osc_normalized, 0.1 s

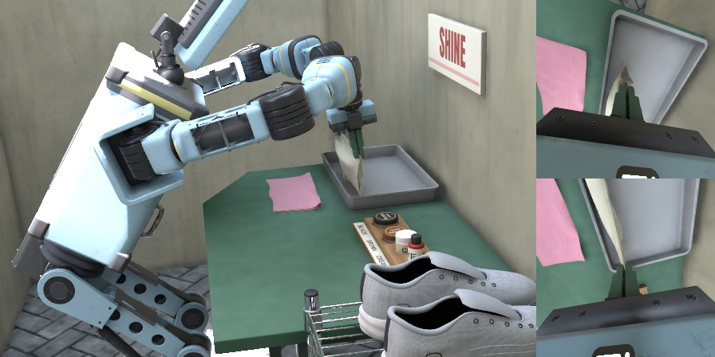R 583 -120 137, 14 1 -99, 99 0 14, 2. L 587 100 136, 13 -1 -99, 99 0 13, 2. Base. Camera 182 -1828 694, 9 94 -33, 99 -13 -8

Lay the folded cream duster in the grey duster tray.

[0.063, 0.001, -0.089, 0.000, -0.020, 0.001, 0.99, 0.061, 0.002, -0.089, -0.002, -0.019, -0.003, 0.99, 0.000, 0.000, 0.000]
